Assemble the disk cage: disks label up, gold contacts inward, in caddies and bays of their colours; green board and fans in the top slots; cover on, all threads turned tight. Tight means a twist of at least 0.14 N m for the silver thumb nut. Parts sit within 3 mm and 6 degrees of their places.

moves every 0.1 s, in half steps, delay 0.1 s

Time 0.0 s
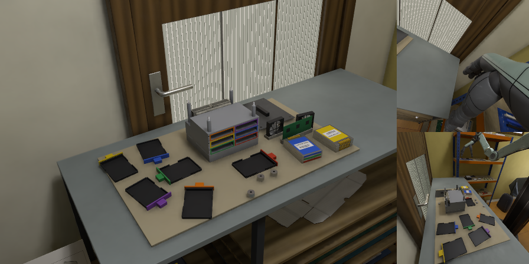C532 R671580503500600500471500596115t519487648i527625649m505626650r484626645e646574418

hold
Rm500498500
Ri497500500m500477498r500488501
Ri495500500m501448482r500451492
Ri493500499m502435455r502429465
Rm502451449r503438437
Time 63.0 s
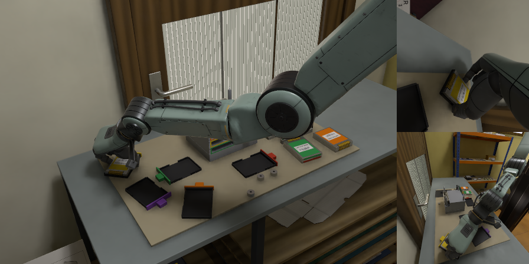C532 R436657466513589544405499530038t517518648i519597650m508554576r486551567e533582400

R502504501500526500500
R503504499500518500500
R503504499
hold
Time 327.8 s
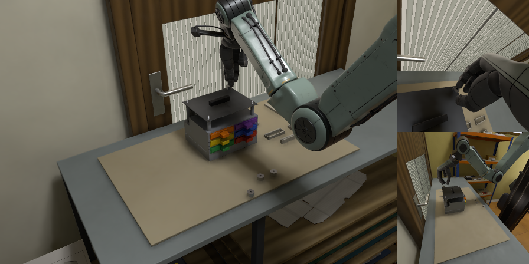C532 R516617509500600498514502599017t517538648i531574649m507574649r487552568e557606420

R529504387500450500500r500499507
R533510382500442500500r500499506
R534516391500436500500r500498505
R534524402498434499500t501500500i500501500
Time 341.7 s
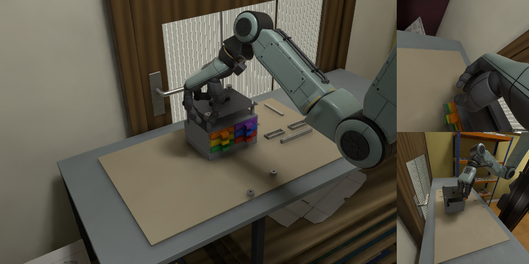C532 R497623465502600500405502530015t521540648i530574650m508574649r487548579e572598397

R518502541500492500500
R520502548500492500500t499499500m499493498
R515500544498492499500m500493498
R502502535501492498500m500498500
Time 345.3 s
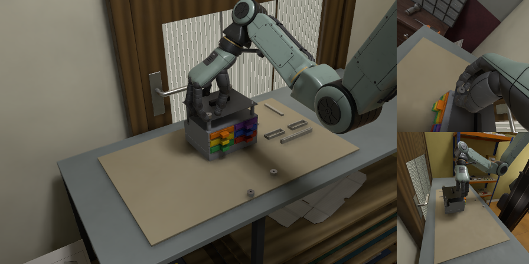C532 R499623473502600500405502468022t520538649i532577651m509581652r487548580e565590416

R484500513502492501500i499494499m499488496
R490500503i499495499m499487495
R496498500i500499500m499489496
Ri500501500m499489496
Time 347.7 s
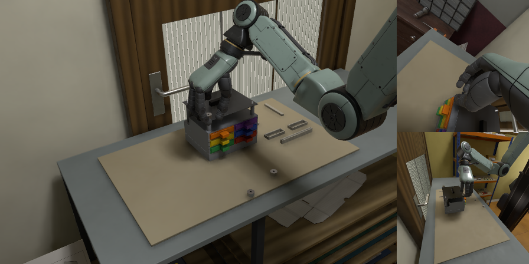C532 R501623467502600501407502463016t521540648i531574650m508575650r487548580e567592412

R488500549
R487500544m500493497
R484500530i499496499m500492497
R484500509i499494499m499490496
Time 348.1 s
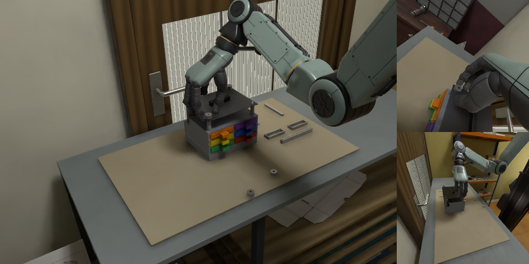C532 R498623475502600500408502462022t520538648i532579651m509580652r487548580e563588419

R488500487m499490496
R495498474i500499500m499491497
R501500470i500501500m500499500
R505500470m500503502
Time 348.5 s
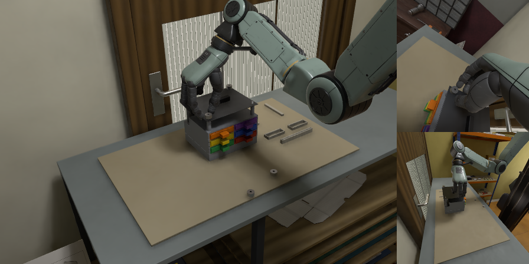C532 R496623474502600501407502463014t520538648i531573650m508570648r487548580e562588418

R508500469m500505502
R510502468t504503500
R513500471t504505500
R519500479t503506499
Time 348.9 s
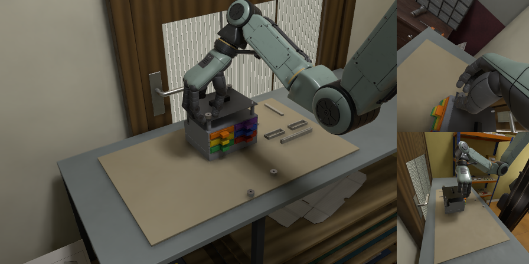C532 R497623468502600501407502463020t518534649i531574650m508574650r487548580e565591413

R519500501t500502500
R514500520t499500500
R500500534
R488500542
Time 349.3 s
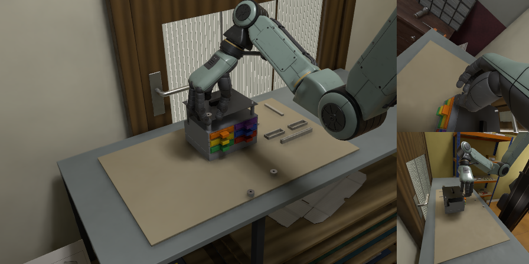C532 R501623467502600501407502463016t520539649i531574650m508575650r487548580e567592412

R484500547t500499500m500496499
R485500544m500495498
R485500527m500499499
R485500505i499495499
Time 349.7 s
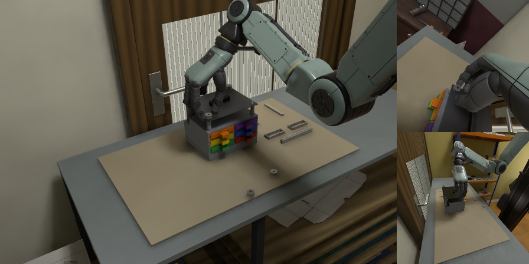C532 R498623476502600501407502462019t519538649i531578651m508574650r487548580e563588419

R489500485m500501501
R493498474i500499500
R500500468i500501500
R505500470i500501500
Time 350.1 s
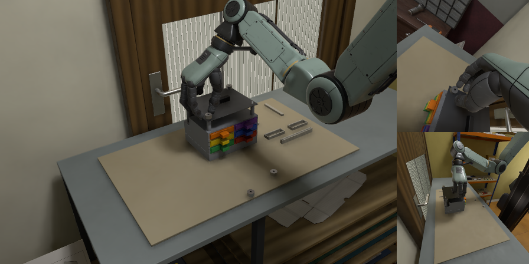C532 R495623474502600501407502463017t519538649i531573650m508574650r487548580e562588418

R510500469
R511502466t504504499
R515500472t505506499
R520500482t504506499
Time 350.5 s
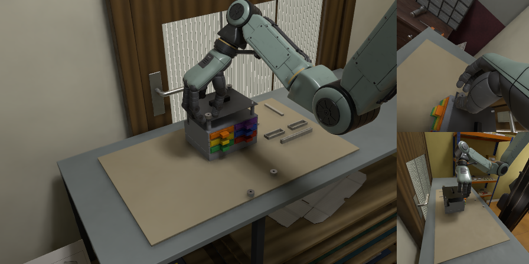C532 R497623468502600501407502463021t518534649i531574650m508574650r487548580e565591413

R518500503t501501500
R512502520t499499500
R500500534
R489500541
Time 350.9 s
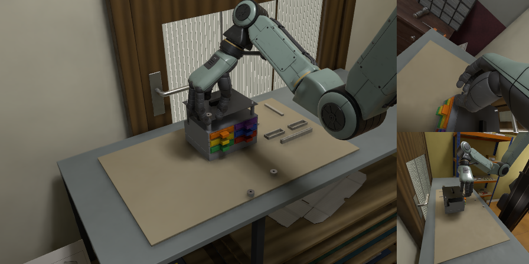C532 R501623467502600501407502463017t521539648i531574650m508576651r487548580e567592412

R486500546m499496498
R485500544m499495498
R487500529m499494497
R486500508i499496499m499492497
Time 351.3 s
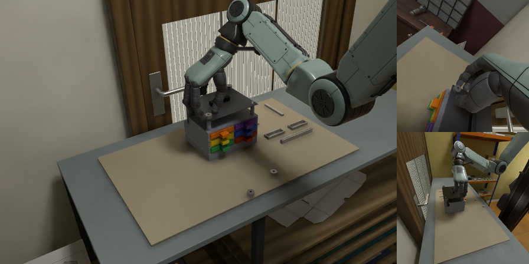C532 R497623475502600500407502462021t520538648i531577651m508579651r487548580e563588419

R490500487m500491497
R497498475
R501498468m500499499
R505500470m500503501
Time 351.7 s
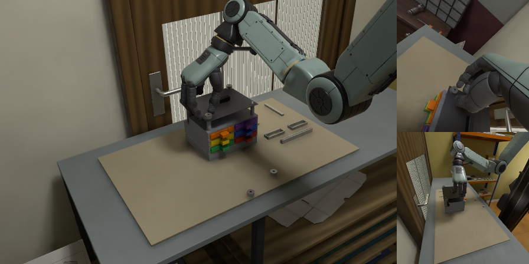C532 R496623474502600501407502463015t520538648i530574650m508571649r487548580e562588418

R507500471
R510502468t504503500
R515500472t505505500
R521500480t503506499
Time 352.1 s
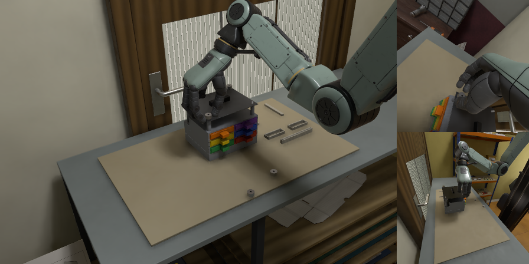C532 R497623468502600501407502463020t518534649i530574650m508573649r487548580e565591413

R519500501t500502500
R512502518t499500500
R500500528m500501500
R491500529
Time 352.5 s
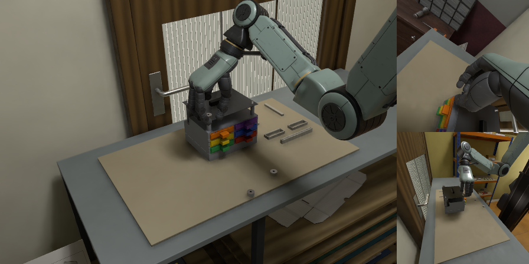C532 R501623467502600501407502463016t520539649i530574650m508575650r487548580e567592412

R485500522m500496499
R485500511
hold
R498500499
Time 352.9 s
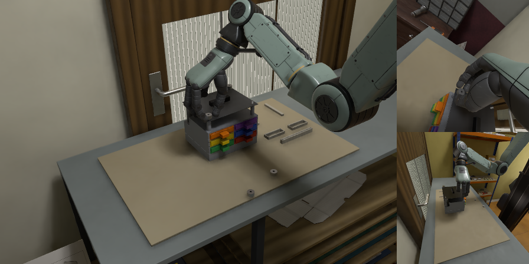C532 R498623471502600501407502463016t520539649i530574650m508574650r487548580e564590416

Rm500501500
hold
R499500502
R503500510
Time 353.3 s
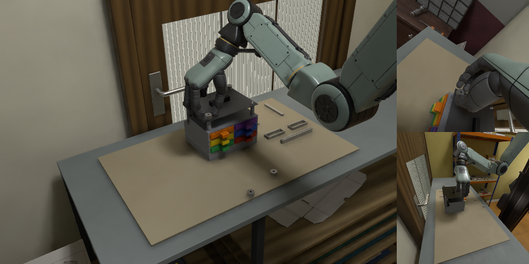C532 R498623471502600501407502463016t520538649i530574650m509574650r487548580e564590416

R505500519
R503498527
R495500530i500498500
R488500521i500495499
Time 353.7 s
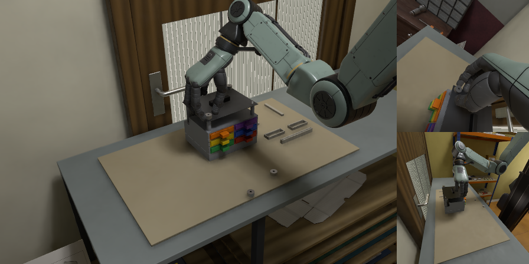C532 R498623474502600501407502463019t520538649i531578651m509575650r487548580e564589418

R486500503i500495499
R489500485
R494498472i500501500
R501500468i500501500
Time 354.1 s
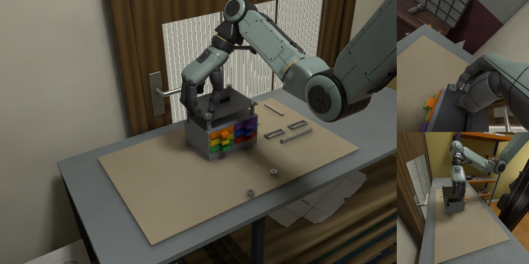C532 R496623476502600501407502463016t520538649i531573650m509575650r487548580e562588419

R505500470
R508500469
R511502466t506502500
R517502468t507505499
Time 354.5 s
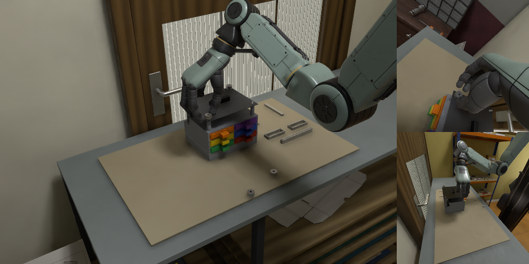C532 R496623470502600502407502463021t514534649i531574650m509575650r487548580e564590415

R521500478t505506499
R519498501t501502499
R511502521t499500500
R499502536
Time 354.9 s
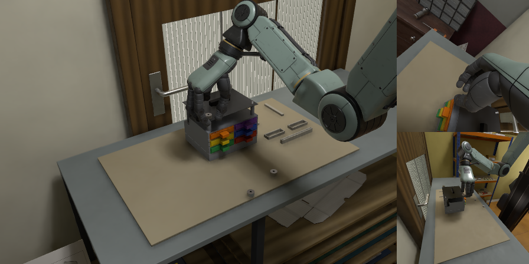C532 R500623465502600502407502463016t521539648i531574650m509575650r487548580e567593411

R489500541
R486498546m499495499
R486500542m499495499
R485500527i499496499m500499500
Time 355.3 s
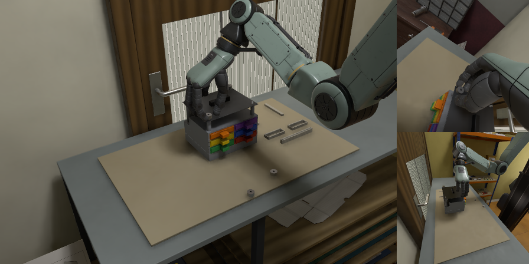C532 R499623473502600501407502462019t520538648i532578651m509575650r487548580e564589418

R484500507i499494499
R489500485m500501500
R494498472i500499500
R500498468i500501500
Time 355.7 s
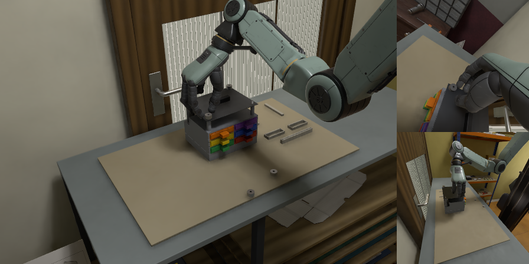C532 R496623476502600501407502463016t520538648i531573650m508574650r487548580e562588420

R505500470
R508500469
R510502468t504504500
R515500472t505506499
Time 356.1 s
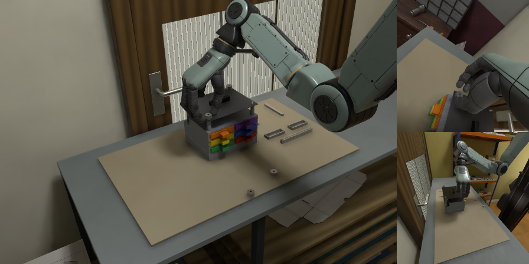C532 R497623470502600502407502463022t516533649i531574650m508574650r487548580e564591415

R521500480t503506499
R519500501t500501500
R512502520
R502500529
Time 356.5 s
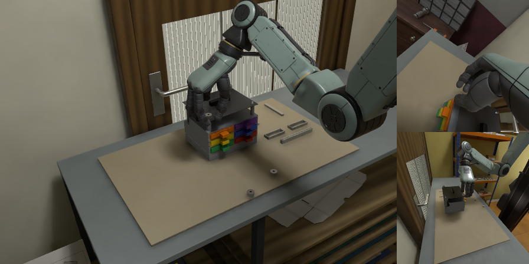C532 R500623466502600501407502463015t521540648i531574650m508574650r487548580e567593411

R491500529t499499500
R486500520m500496499
R486500508m500495499
R491500501
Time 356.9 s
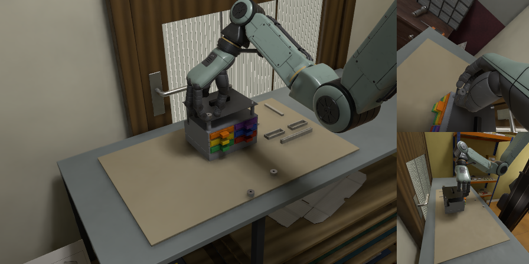C532 R499623471502600501407502463017t520538649i531574650m508576650r487548580e565590415

Rm499500500
Rm500501500
hold
R501500503
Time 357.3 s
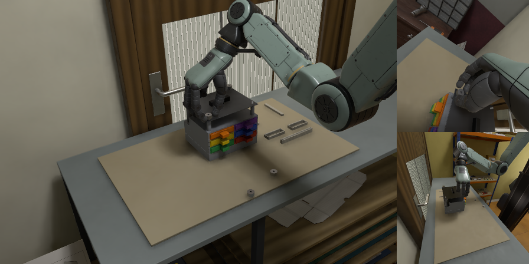C532 R498623471502600501407502463017t519538649i531574650m508574650r487548580e564590416

R503498510
R505498519
R500500528
R495502530
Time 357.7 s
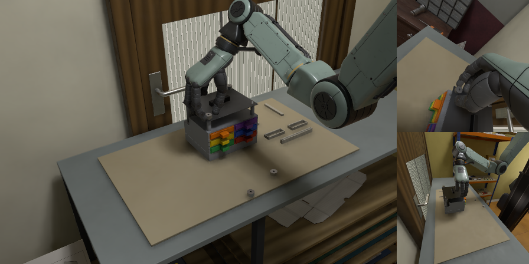C532 R498623474502600501407502463019t519538649i532578651m508574650r487548580e564589417

R488500521i499495499
R486500503i499495499
R489500485
R494498472i499500500
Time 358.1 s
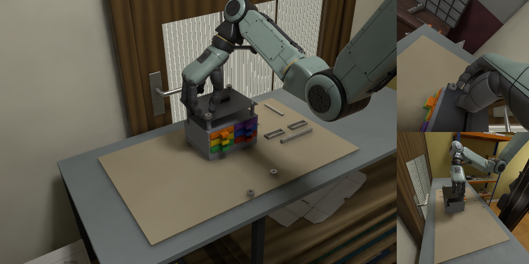C532 R496623477502600501407502463017t519538649i531573650m508574650r487548580e562587420

R500498468i500501500
R505500470
R510502469
R511502466t505504499
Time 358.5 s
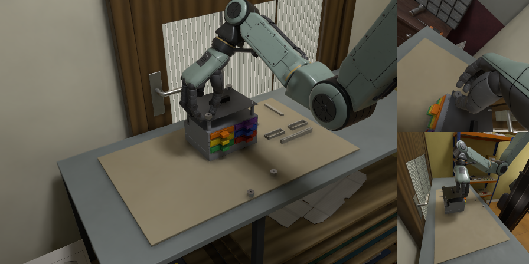C532 R496623471502600502407503463021t515534649i530574650m508574650r487548580e563590416

R516500470t506506499
R520500482t504506499
R518500503t501502500
R512502520t499500500
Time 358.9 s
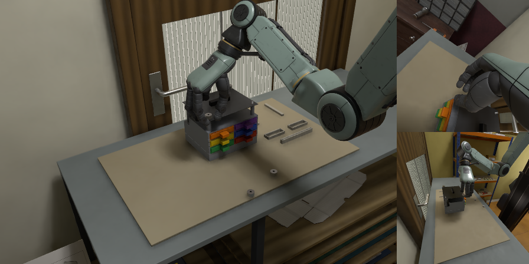C532 R500623465502600501407502463016t521539648i531574650m508574650r487548580e566593411

R502500529t498498500
R492500527
R486500520m499496498
R486500509m499495498
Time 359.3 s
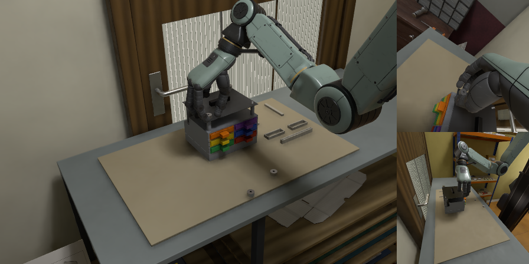C532 R499623470502600501407502463018t519538648i531574650m509577651r487548580e565591414

R491498501
Rm500499500
hold
R500500500m500501500
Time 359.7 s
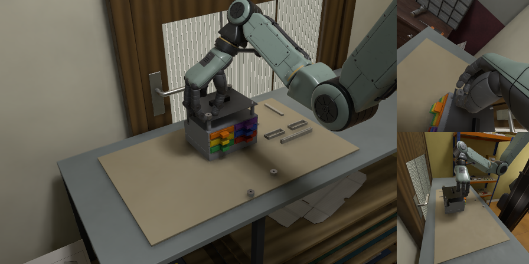C532 R498623471502600501407502463017t519538648i531574650m508573649r487548580e564590416

Rt500501500i500499500m500500501
R499502502500502500500t500504500i500496500m500496500
R500502500500506500500
R501502498t500499500i500496500m500495500
R501502498500504500500i501500500m500496500
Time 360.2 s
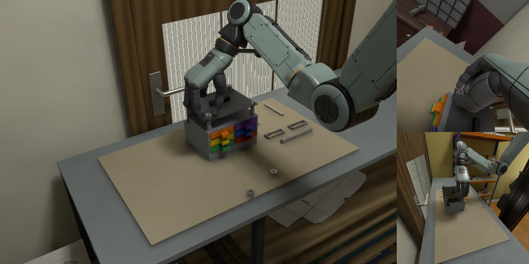C532 R498623471502600501406502465013t519539649i531571650m508571649r487548580e564590415

Ri500501500m500496500
R500500500500502500500t501508499i499497499m500498499r500500499
Rt502521494i498491497m499493496r500500497
R502500501500502500500t504530489i498485495m499489493r500500496
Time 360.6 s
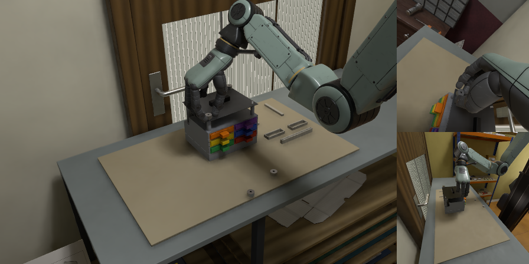C532 R498624471502600501406502467013t519538648i531571650m508568650r487548580e565591415

R500500500t503523492i498489496m499490495
Ri498488496r500500496
R497500497500502500500t504524491i497486495m500491496
R499500497500508500500t504525491r500500497
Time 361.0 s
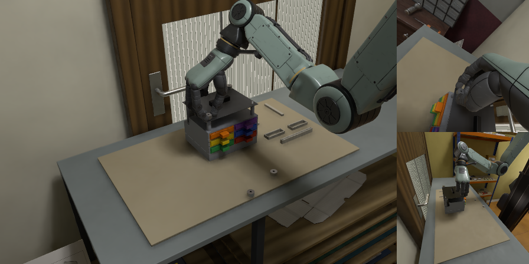C532 R498624471502600501405502467006t518542648i531569650m507565648r487549576e565591415

R498500499500532500500t505528489i497485494m500491496r500501497
R499500497500556500500t505532487i496484493m499490495r500501497
R499500497500568500500r500501497
R499500497500564500500t508533486i496483493m499489495r500501497
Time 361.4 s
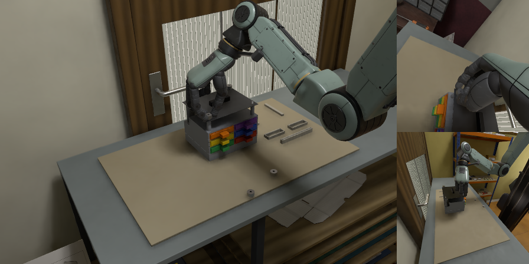C532 R498624471503600500401503490005t517542648i532568649m508564648r487549571e567593409

R498500499502540501500r500501497
hold
Rr500502499
hold
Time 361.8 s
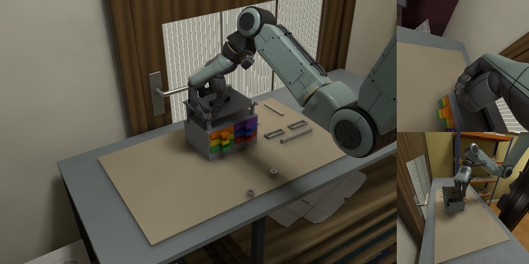C532 R498624471502600500402502521004t515543648i532567649m507565648r487550568e570596402

R496500500500504500500t511532486
R496500500500514500500
R496500499500526500500
R496500499500532500500
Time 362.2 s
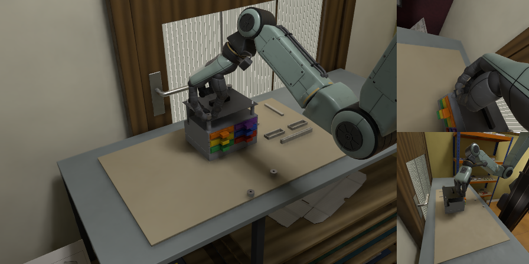C532 R498624471502600499404502528004t516543648i532567649m507565648r487552568e571597402

R496500500500530500500
R496500500500518500500t512532486i495483493
hold
hold
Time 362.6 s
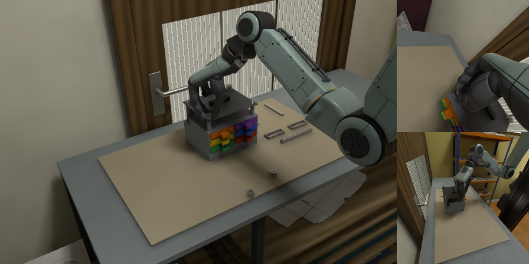C532 R498624471502600499410502543004t516543648i532566649m507565649r487552568e572598398

R497500501501520498500
R497500501501540498500
R497500501500546500500
R497500501500544500500
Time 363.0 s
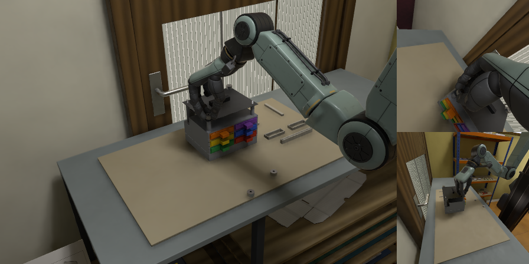C532 R498624471502600498420503559004t516543648i531566649m507566649r487552568e572598396

R497500501502528501500
Rt512533486
hold
hold
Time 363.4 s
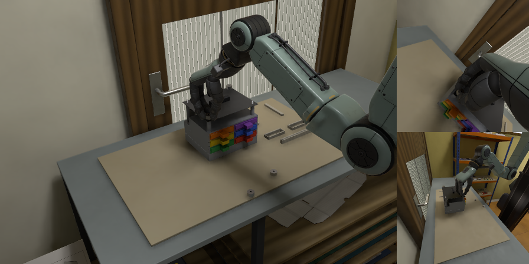C532 R498624471501600498430502571004t516543648i531566649m507566649r487552568e573599393

R497500501500522500500
R497500501498540499500
R497500501500546500500t513533486i496483492
R497500503501544498500
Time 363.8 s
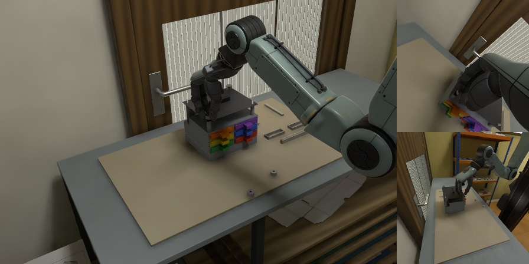C532 R498624471501600497444503583004t516543648i531566649m507566649r487552568e572599392

R497500503501528498500
Rt507531487i495487495
R497500503500504500500
R497500503500502500500
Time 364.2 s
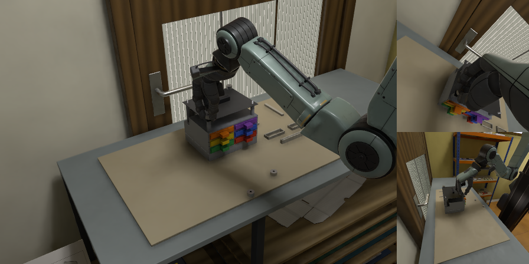C532 R498624471501600498459503591002t514544647i532565649m506564648r487552568e571599391

hold
R499500504500502500500
R499500504500514500500
R497500503500526500500
R499500504501532498500
